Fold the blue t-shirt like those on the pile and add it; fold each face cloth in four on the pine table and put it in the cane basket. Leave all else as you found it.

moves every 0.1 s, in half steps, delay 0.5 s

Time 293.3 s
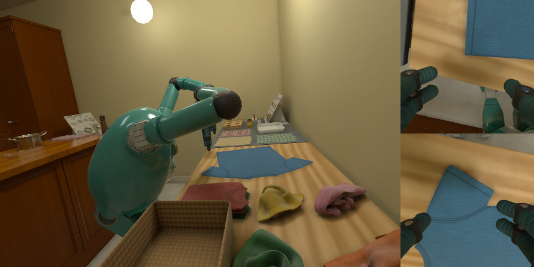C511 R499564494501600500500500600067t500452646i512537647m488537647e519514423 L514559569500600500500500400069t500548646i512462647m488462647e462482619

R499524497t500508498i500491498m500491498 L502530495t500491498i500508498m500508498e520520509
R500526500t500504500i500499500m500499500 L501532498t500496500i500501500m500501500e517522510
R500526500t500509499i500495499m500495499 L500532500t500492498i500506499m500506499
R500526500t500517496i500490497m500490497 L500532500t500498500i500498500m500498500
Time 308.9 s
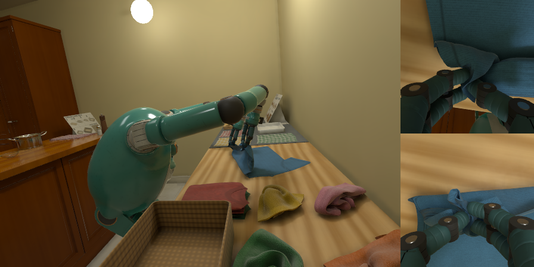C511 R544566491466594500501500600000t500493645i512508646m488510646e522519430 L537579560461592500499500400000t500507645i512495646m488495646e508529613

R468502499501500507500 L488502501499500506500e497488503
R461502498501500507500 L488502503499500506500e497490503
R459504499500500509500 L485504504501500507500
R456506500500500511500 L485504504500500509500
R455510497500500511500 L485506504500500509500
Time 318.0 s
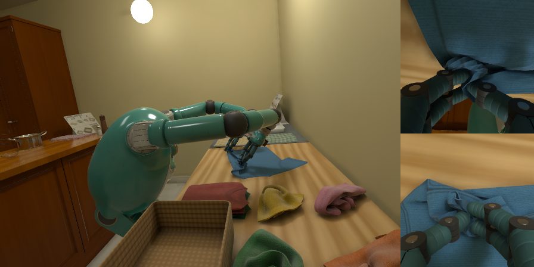C511 R540585489438578501501500600000t500495644i512508646m488510646e525532436 L532587562436577500500500400000t500507645i512495646m488495646e512527607

R504500500 L506502501
R509498500 L509502500499502497500
R511498500 L512502499
R510500502 L514502498
R508500501 L512504499
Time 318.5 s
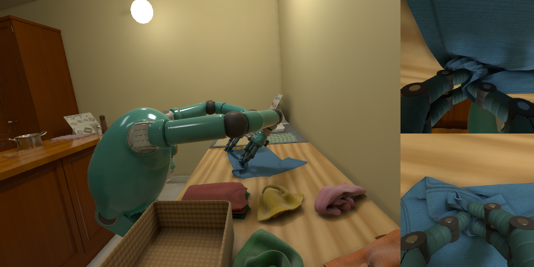C511 R540585489438579501501500600000t500495644i512508646m488510646e525532436 L532587562435576500500500400000t500507645i512495646m488495646e512527607

R506500501 L509504500
hold
hold
hold
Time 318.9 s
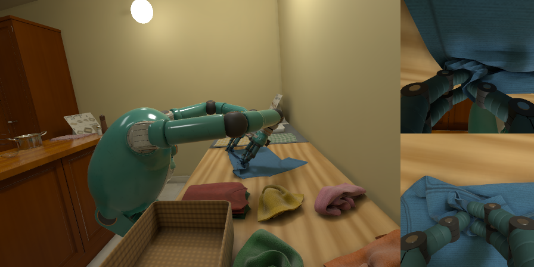C511 R542585490438579501501500600000t500495644i512508646m488509646e525532438 L534587561436577500499500400000t500507645i512495646m488495646e513528605

L500500500
Lt500474483i500519489m500520489
Lt500492494i500502496m500503496
Lt500513499i500485500m500485500
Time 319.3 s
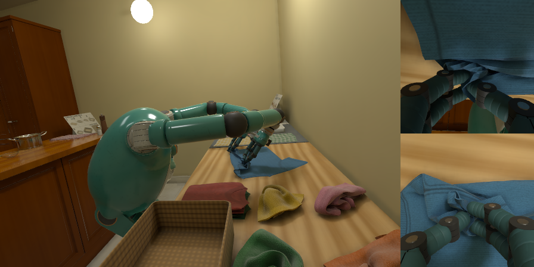C511 R543585490438579501501500600000t500495644i512508646m488509646e525532439 L536588561436577501499500400000t500507645i512495646m488495646e514528604

Lt500519501i500480501m500480501
Lt500521501i500478501m500479501
Lt500513501i500488501m500488501
Lt500504500i500496500m500496500
Lt500499500
Lt500496499i500503499m500503499
Lt500492498i500506499m500507498
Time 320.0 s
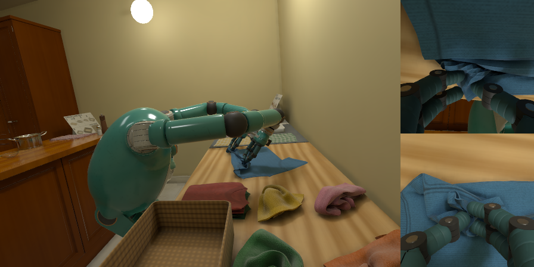C511 R543585490438579501501500600000t500495644i512508646m488509646e525532439 L536588561436577501499500400022t500520645i512482646m488481647e514528604

Lt500489497i500508498m500509498
Lt500492498i500506499
Lt500497500m500503500
Lt500501501i500501501
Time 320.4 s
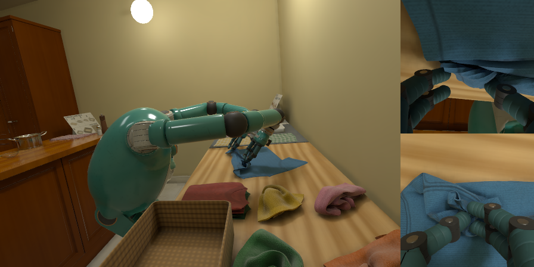C511 R543585490438579501501500600000t500495644i512508646m488509646e525532439 L536588561436577501499500400036t500527645i512474646m488474647e514528604

Lm500500501
Lt500502501i500499501
Lm500500501
hold
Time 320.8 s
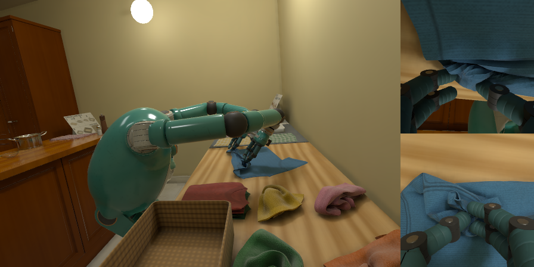C511 R543585490438579501501500600000t500495644i512508646m488509646e525532439 L536588561436577501499500400020t500518644i512481645m488482645e514528604

Lt500501501m500499500
R503500497501500498500 L504496502
R508500497 L508490501501500498500
R513500495 L513482501500500496500
R513500495 L516478503500500496500
R513500495 L520476505500500491500
R512502497 L521476503499500482500
R512502497499500497500 L523472502500500476500t500506501i500494501m500494501
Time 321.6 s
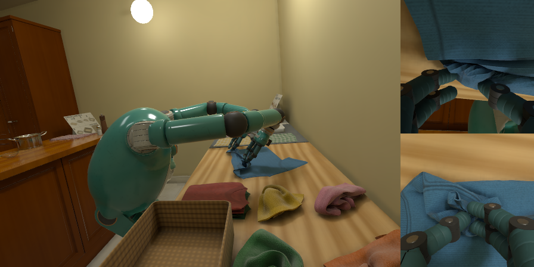C511 R544585489439579501501500600000t500495644i512508646m488509646e525532439 L537587562436577501499500400023t500521645i512481646m488481646e514528604

R511504496 L523472502500500476500
R510504498 L522474501499500478500t500505500
R507506499 L519478502500500480500m500497500
R504504500 L519480502499500482500e490474507
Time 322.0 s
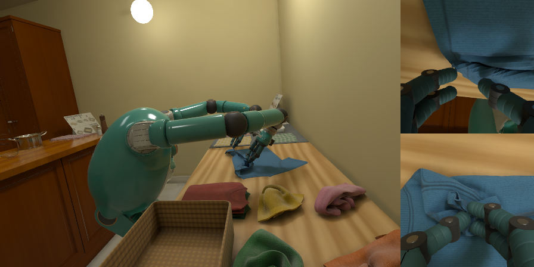C511 R547585488439579501501500600000t500495644i512508646m488509646e525533441 L541581562443582500499500400023t500521645i512481646m488481646e513524604

R504504500501500498500 L515484500500500485500e490480507
L509490500500500489500
L504496500
R500500500
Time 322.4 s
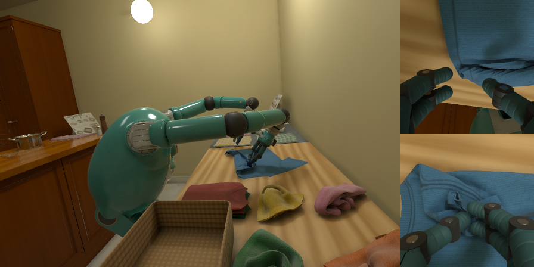C511 R549586488440580501501500600000t500495644i512508646m488509646e526533442 L547575563459591500499500400034t500526645i512475647m488475647e511519607

hold
hold
hold
hold
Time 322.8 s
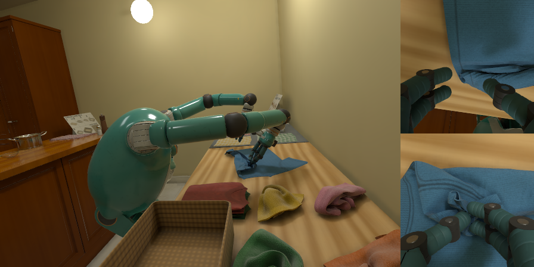C511 R550586488440580501501500600000t500495644i512508646m488509646e526533442 L549573563465594500499500400035t500527645i512475647m488474647e509516608

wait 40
L496500498501492498500t500504500i500495500m500496500
L492500499502484496500t500508500i500492500m500493500
L492500499503480497500t500507500m500493500
L490502498503480497500
L488502497504476495500
L487502499504474495500
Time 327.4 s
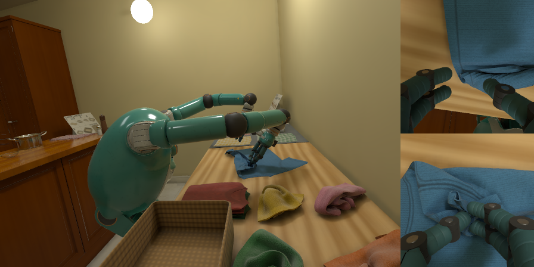C511 R550587488440580501501500600000t500495644i512508646m488509646e526534442 L548574562466594500501500400036t500527645i512474647m488474647e509516608

L487500499504472495500
L486500498506470496500
L484502497507468494500
L485502495505468494500
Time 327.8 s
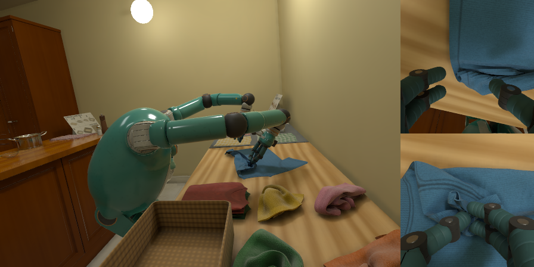C511 R550587488440580501501500600000t500495644i512508646m488509646e526534442 L547574562468595497515502401049t500534645i512468647m488467647e507516611

L484502497505466494500
L484502497507464494500e483486514
L482502496507464494500e484484512
L483500494507464494500
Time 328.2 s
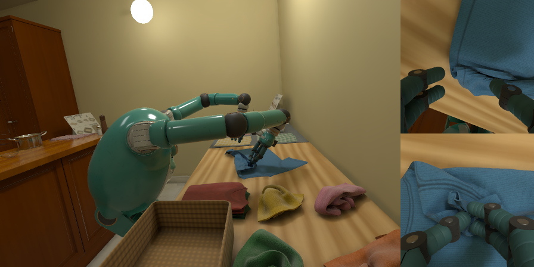C511 R550587488440580501501500600000t500495644i512508646m488509646e526534442 L543574561474596495540506408050t500534645i512467647m488467647e504514615

L482502496505464494500
L482502496505464494500
L482502496507464494500
L484502497507464494500
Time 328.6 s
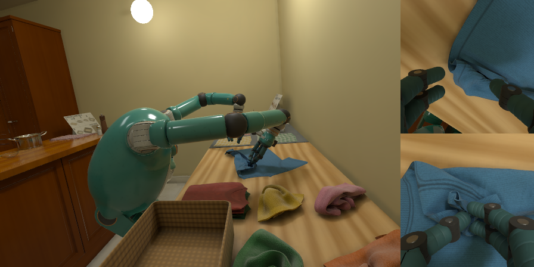C511 R550587488440580501501500600000t500495644i512508646m488509646e526533442 L540575560480598493563507423050t500534645i512467647m488467647e500512619

L485502495507464494500
L484502497505466494500
L484502497505468494500
L485500495506470496500
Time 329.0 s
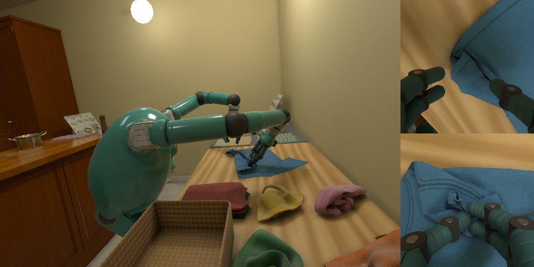C511 R549587488440580501501500600000t500495644i512508646m488509646e526533442 L536575560487599493582507443050t500534645i512467647m488467647e496510621

L486500496506472496500e496490498
L488502497504474495500e494488499
L490502498504474495500
L490502498503478497500
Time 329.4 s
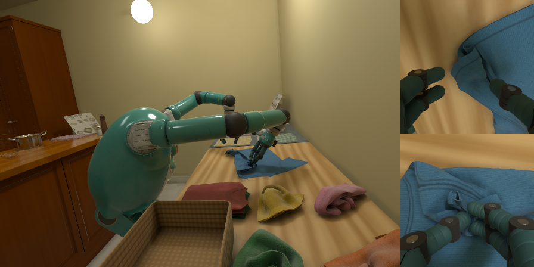C511 R549587488440580501501500600000t500495644i512508646m488509646e526533442 L533576559494600495594504467050t500534645i512467647m488467647e494509623

L490500498503480497500
L492500499503484497500
L496500500501490498500
L498502499
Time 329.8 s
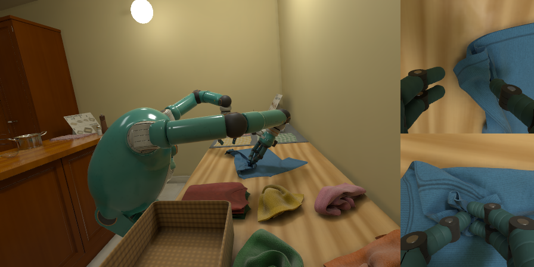C511 R550587488440580501501500600000t500495644i512508646m488509646e526534442 L530576558498600498599502485050t500534645i512467647m488467647e493507623

L500502500500500500500
L500500500
L501500498t500496500i500505500m500504500
L502502495500498491500t500490500m500505500
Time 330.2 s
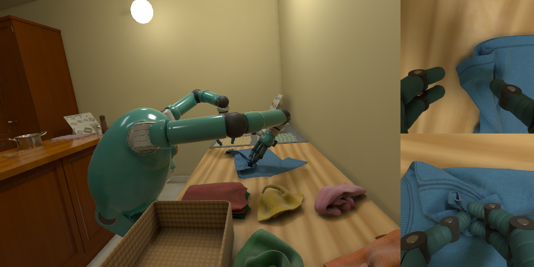C511 R550587488440580501501500600000t500495644i512508646m488509646e526534442 L529576558500600500600500499050t500534645i512467647m488467647e493506623

L505504489498496484500t500495500i500506500m500505500
L506506487499494478500t500495500i500506500m500505500
L507510485499492473500t500497500i500505500m500505500
L505514485497490468500t500499500i500501500m500501500
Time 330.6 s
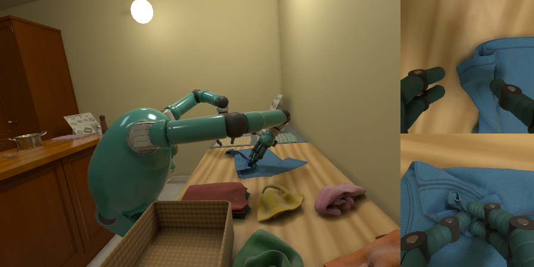C511 R550587488440580501501500600000t500495644i512508646m488509646e526534442 L529576558500600500600500500049t500533645i512468647m488467647e493507623

L503518488497490468500t500493499i500505499m500505499
L500520491497490468500t500499500i500501500m500503500
L499520493498492471500t500495499i500505499m500505499e506502496
L499522497498494484500t500502500i500499500m500501500e508504497
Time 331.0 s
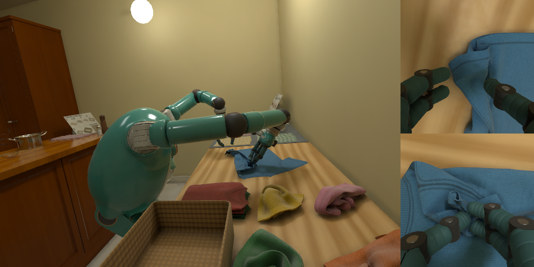C511 R550587488440580501501500600000t500495644i512508646m488509646e526534442 L530578555520598500598480505033t500525645i512476647m488474647e493507623

L500522500498498495500i500499500
L500520500
L500516500
L500510500
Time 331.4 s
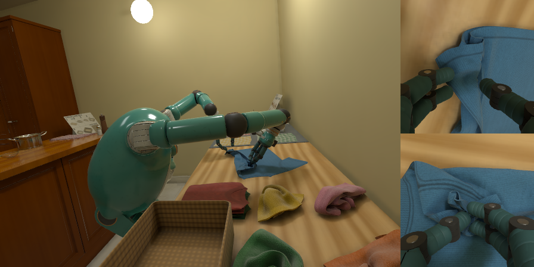C511 R550587488440580501501500600000t500495644i512508646m488509646e526533442 L531582553540592500591460512028t500522645i512478647m488477646e493508623

hold
hold
hold
hold
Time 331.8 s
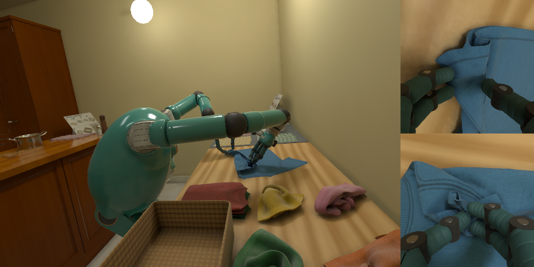C511 R550587488440580501501500600000t500495644i512508646m488509646e526533442 L531586553542591500590458513029t500524645i512477646m488478646e495510623

L500502500
L500504500
L500504500
L500504500
hold
L500504500
hold
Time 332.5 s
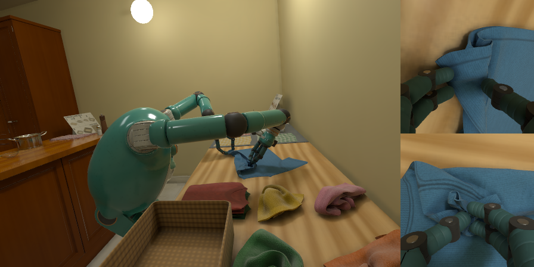C511 R549587488440580501501500600000t500495644i512508646m488509646e526533442 L531587553542591500590458513030t500524645i512477646m488478646e495511623

L500502500
L500504500
hold
L500504500
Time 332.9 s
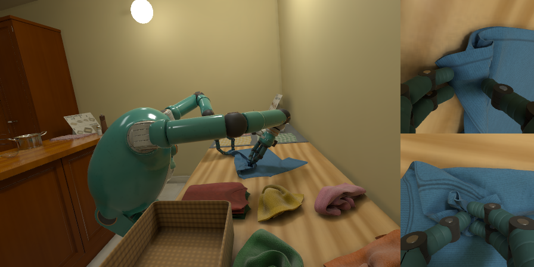C511 R549587488440580501501500600000t500495644i512508646m488509646e526533442 L531588553542591500590458513030t500524645i512477646m488478646e495511623

hold
hold
hold
Li500498501
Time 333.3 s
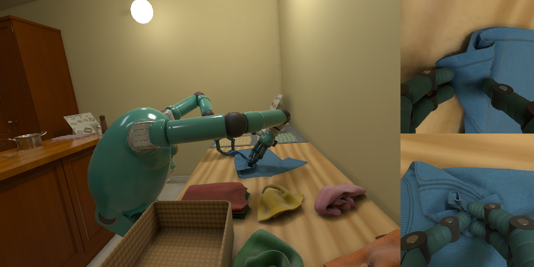C511 R549587488440580501501500600000t500495644i512508646m488509646e526533442 L531588553542591500590458513029t500524645i512478646m488478646e495511623

hold
Li500497501
hold
R493494501498500499500
R479484504500500496500
R467476505501500494500 L500502500i500496502
R460474506499500493500e493472462
R453474507500500491500e493472462 L500504500
R447476507500500491500e488472458
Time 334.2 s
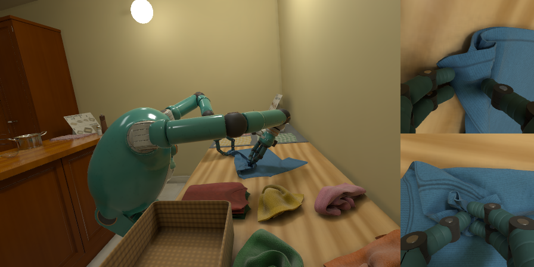C511 R549586488440580500501500600000t500495644i512508646m488509646e525533442 L531589553542591500590458513029t500524645i512478646m488478646e495511623

R441484504499500488500
R435492504499500487500 L502502501i500495501
R430498504501500483500
R426502504500500480500 Li500494501
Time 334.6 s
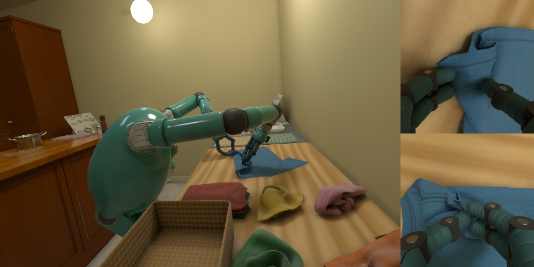C511 R540581489446584500501500600000t500495644i512508646m488509646e524528433 L531589553542591500590458513029t500524645i512479646m488478646e495512623

R424504503498500479500
R427506502498500479500e486478476 Li500495502
R432512500500500480500e488476484 Li500495502
R438518501501500478500e492484490
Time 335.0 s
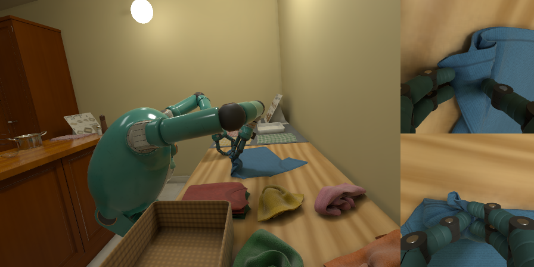C511 R524579490458591500501500600000t500495644i512508646m488509646e521523423 L531588553542591500590458513029t500524645i512478646m488478646e495511623

R445522501499500478500e497492497 L500504500
R451526502500500480500e500492504 Li500494502
R458528501499500482500e504496511 L500502500
R464526501500500485500
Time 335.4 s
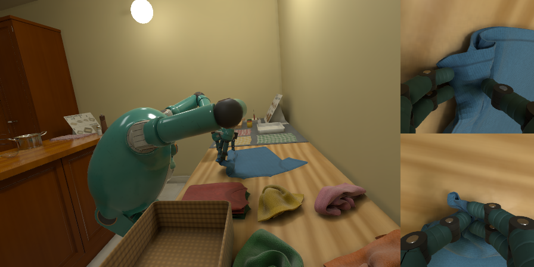C511 R509581491473596500501501600000t500495644i512508646m488509646e518518417 L531588553542591500590458513029t500524645i512478647m488478646e495511623

R475520502500500491500 Li500494501
R489510500500500496500
R498502499
hold
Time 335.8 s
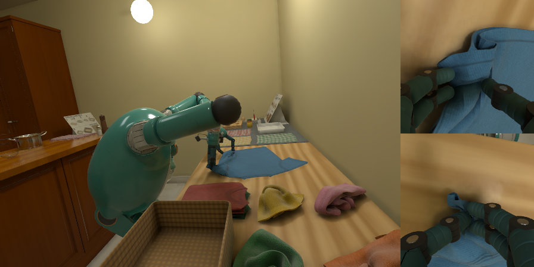C511 R500586491487599500501501600000t500495644i512508646m488509646e517517418 L531588553542591500590458513029t500524645i512477647m488478646e495511623

Li500494501
hold
L496504505501500503500
L492504507500502504500
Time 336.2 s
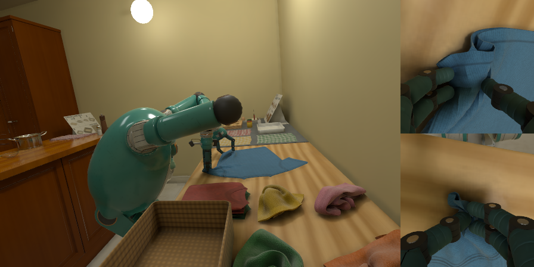C511 R496588491492600500501500600000t500496644i512508646m488509646e518517420 L531588553542591500590458513030t500524645i512477646m488478646e495511623

L489504510500502504500
L485506513501502507500i500494502
L485506515503502508500
L484506517502504510500i500493502
L481508518500504509500
L480508520500504509500
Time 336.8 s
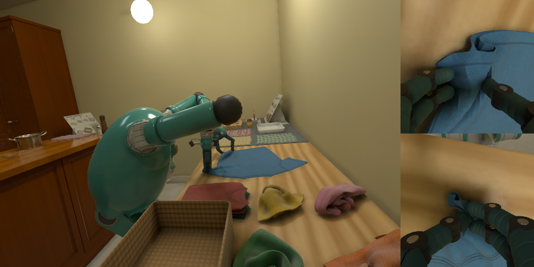C511 R496588491492600500501500600000t500496644i512508646m488509646e518517420 L530588554540592500591460511030t500524645i512477646m488478646e494511624

L478508521501504512500i500492502
L478508521502504514500i500491503
L480510520502506516500
L480508520502506516500i500490503
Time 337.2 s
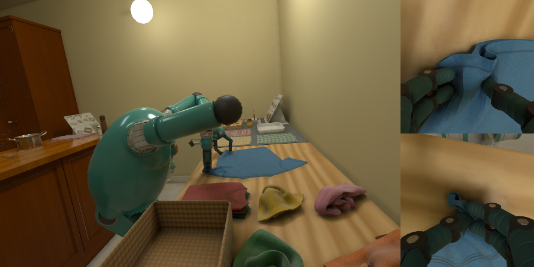C511 R496588491492600500501500600000t500496644i512508646m488509646e518517420 L526589557534594500594466509029t500524645i512478646m488478646e491511627

L480508520502504516500i500489503
L480508520502504516500i500488503
L481508518502504516500
L485506515501504513500i500488503m500499500
